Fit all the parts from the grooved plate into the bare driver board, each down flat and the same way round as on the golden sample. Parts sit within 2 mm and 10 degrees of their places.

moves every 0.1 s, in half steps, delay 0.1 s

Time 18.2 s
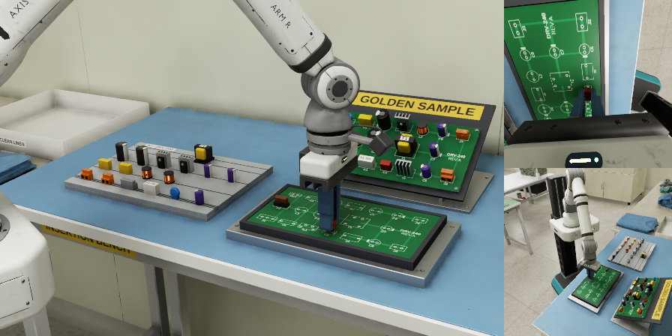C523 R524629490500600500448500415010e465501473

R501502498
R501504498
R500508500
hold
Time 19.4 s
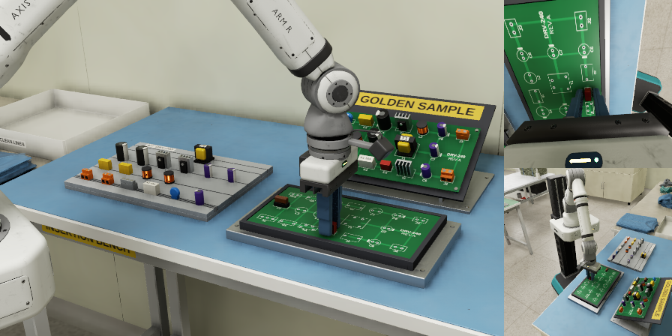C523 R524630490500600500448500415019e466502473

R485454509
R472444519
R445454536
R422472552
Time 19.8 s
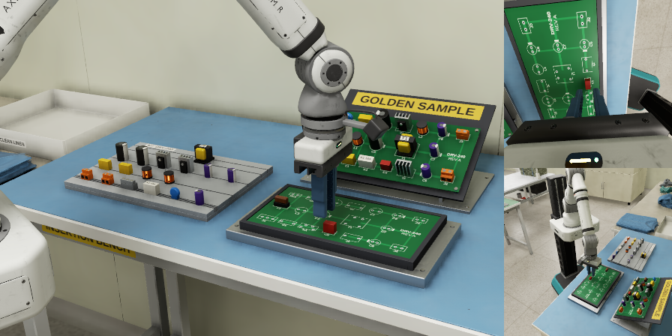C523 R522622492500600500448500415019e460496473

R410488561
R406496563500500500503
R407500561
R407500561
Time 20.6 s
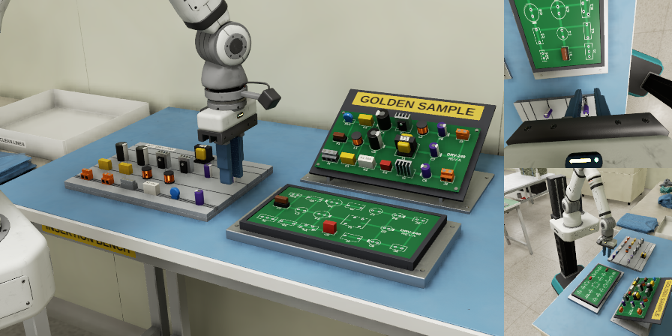C523 R483618517500600500448500415022e439484485

R407500561
R408500562500500500503
R407500564
R406502563
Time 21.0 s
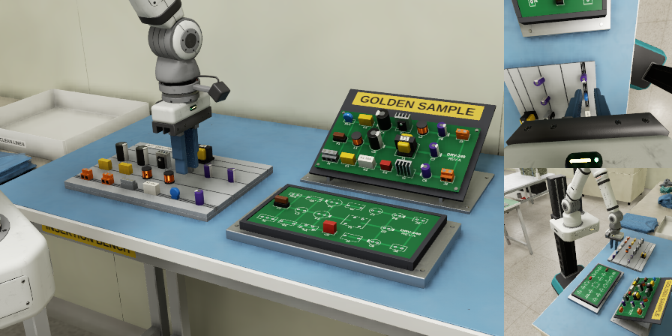C523 R463618530501600500448500414022e428482492

R407504561
R413506560
R424514552
R440522542
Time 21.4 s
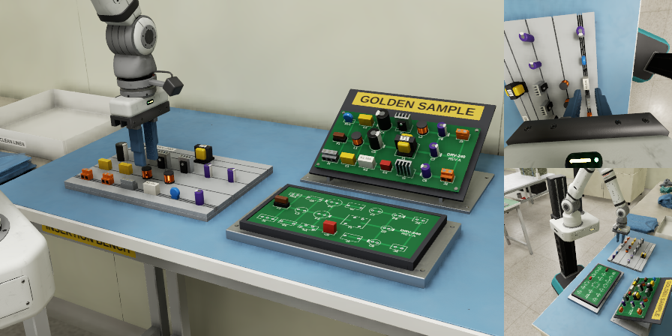C523 R443619543501600500448500414025e419482500

R464524525
R483522512
R493514505
hold
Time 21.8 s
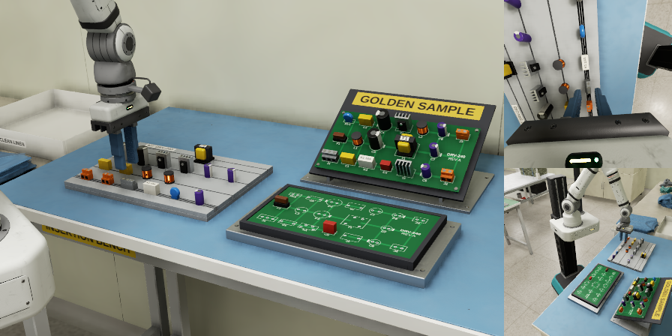C523 R434624549500600500448500414025e415485506

R500500500500498500500
hold
hold
R500510500500502500500
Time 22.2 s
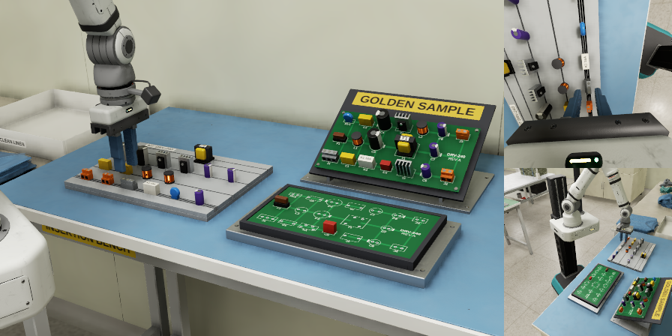C523 R434625549500600500449500414025e416485506

R500524500
R500536500
R500538500
R501530498
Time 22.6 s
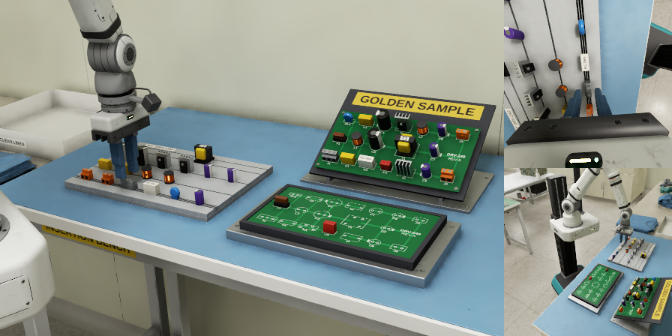C523 R434629549500600500448500414025e417488510

R500520500
R500510500
R500504500
hold
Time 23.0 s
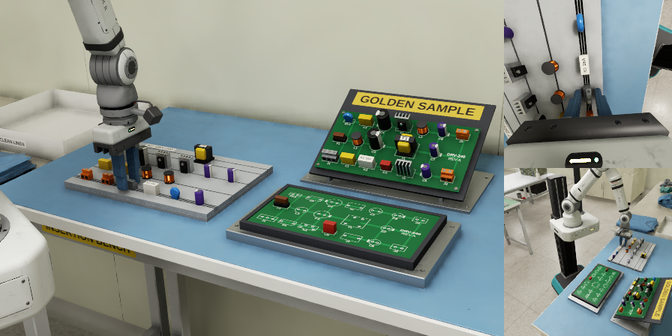C523 R434634549500600500448500414025e418491513

R500500500500500500475
hold
hold
hold
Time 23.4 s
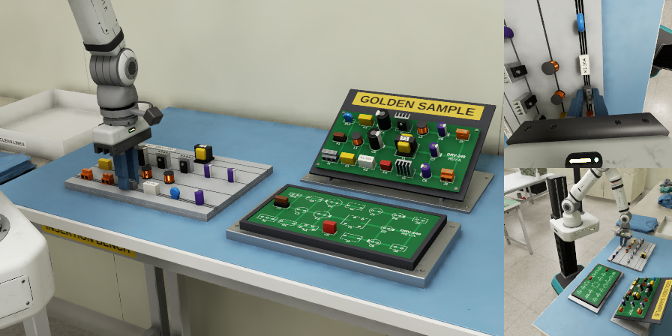C523 R434634549500600500448500414014e419491513

hold
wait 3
R500486500
R500472500
R503452497500498500500
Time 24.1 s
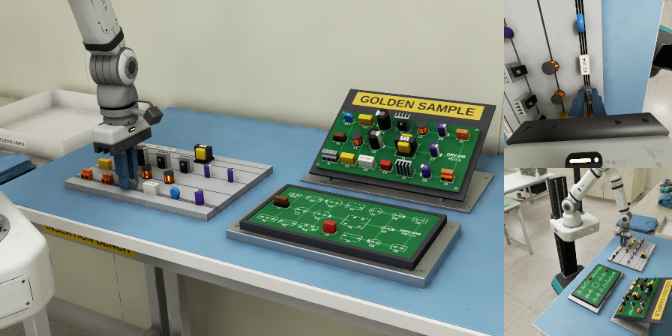C523 R434633550500600500448500414013e418491512

R508440493500490500500
R530438478500462500500
R555446460499432502500
R574464449499410502500
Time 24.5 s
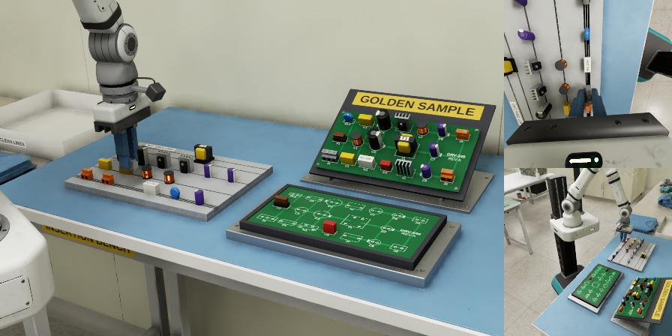C523 R437622548501600500460501408013e416484503

R580482446500400500500
R577492446500396500500
R573494448500394500500
R570496451500394500500
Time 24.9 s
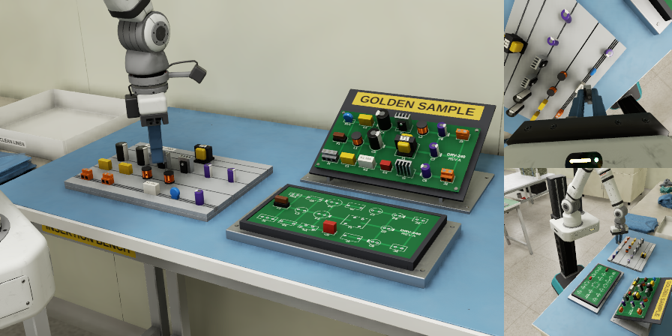C523 R453616536500600501529501404013e423481494

R569498453500394500500
R569498453498394499500
R569498453501394498500
R569496453501394498500
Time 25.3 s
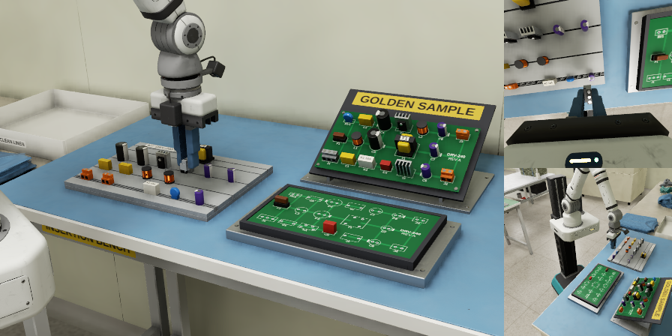C523 R468616526499600500588501453013e430481489

R570496451500396500500
R573498448498396499500
R577500446501396498500
R577510446501400498500
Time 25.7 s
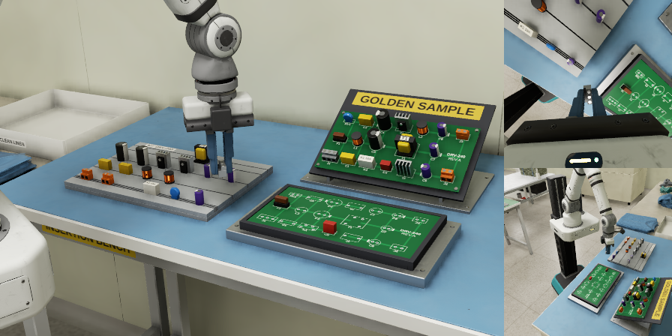C523 R483615516500600500596500528013e437483483

R574520449500410500500
R556536463498432499500
R534544476501456498500
R513538490501478498500
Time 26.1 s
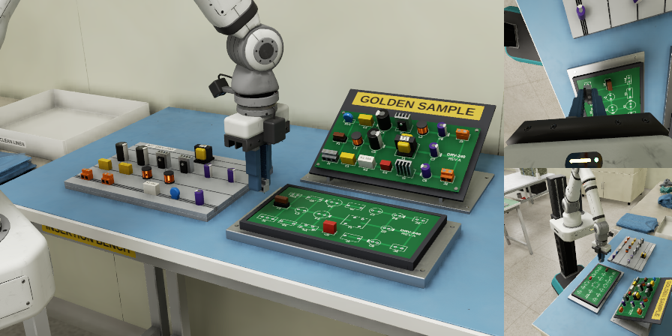C523 R498619506499600500560500580013e448488480

R503526497
R500514500
hold
hold
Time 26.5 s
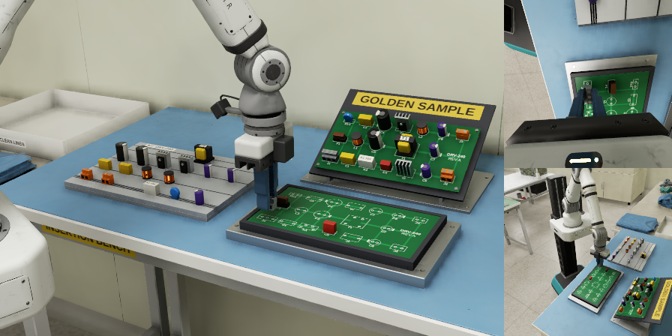C523 R500626504500600500552500585013e452491480

hold
R500506500
R500512500
R500516500
R500514500
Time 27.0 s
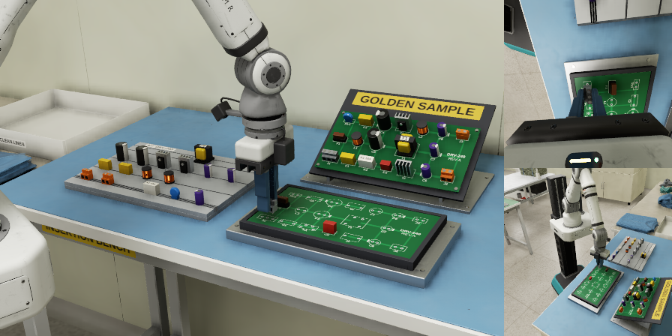C523 R500627504500600500552500585013e453492481

R500508500
R498502499
R498500499
R500502497
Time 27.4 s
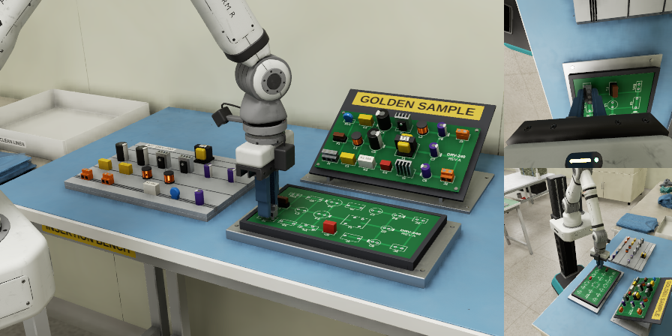C523 R500629504500600500552500585013e454493481

R500506500
R500508500
hold
hold
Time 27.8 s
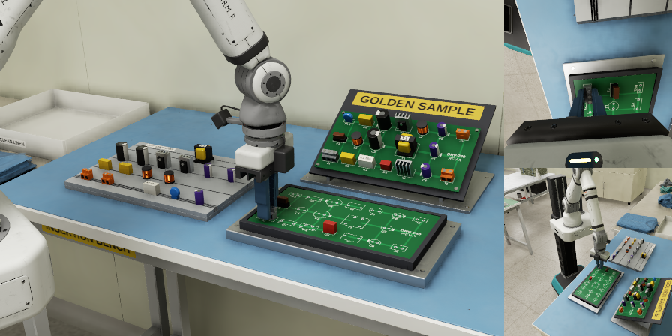C523 R500630504500600500552500585013e454494482

hold
R500500500500500500510
R500500500500500500509
hold
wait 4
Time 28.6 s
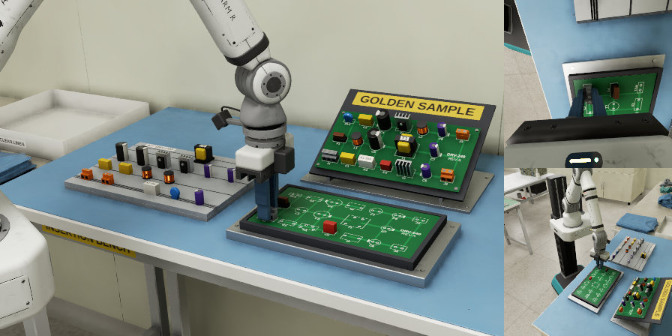C523 R500630504500600500552500585018e455494482

hold
R500492500
R500480500
R493464505
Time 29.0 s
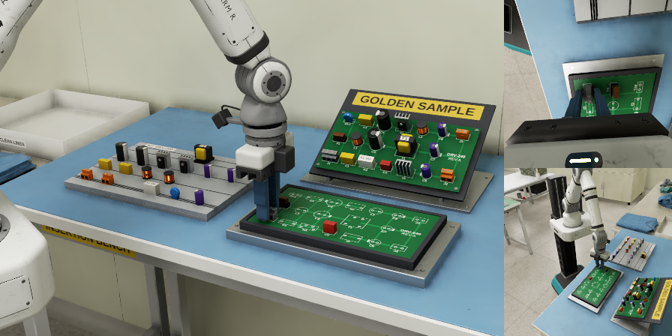C523 R500629504500600500552500585022e454494482

R484448510
R463446524
R435460542
R416478556
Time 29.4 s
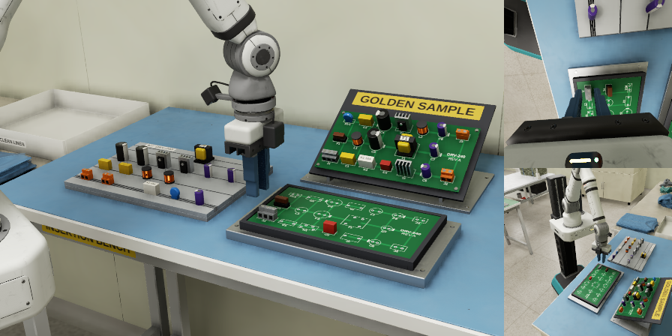C523 R495619508500600501552499585022e447487480

R408492562
R408498562500498500500
R408500562
R408502562499500502503
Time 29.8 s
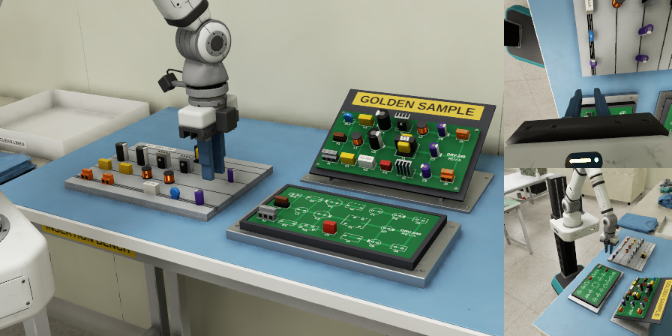C523 R475617521501600500552500586022e436483486

R408502562
R408502562
R406500563502498501500
R406500563
